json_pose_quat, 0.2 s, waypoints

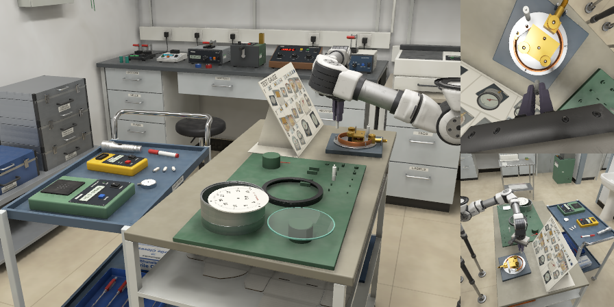R 607 -363 123, -1 1 -100, -75 66 2, 10. Base. Camera 341 1399 632, 34 -87 -35, -93 -36 -2
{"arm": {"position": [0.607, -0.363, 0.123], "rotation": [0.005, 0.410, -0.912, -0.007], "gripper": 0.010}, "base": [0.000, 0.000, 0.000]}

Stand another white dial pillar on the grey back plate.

{"arm": {"position": [0.613, -0.395, 0.103], "rotation": [0.004, 0.411, -0.911, -0.004], "gripper": 0.000}}
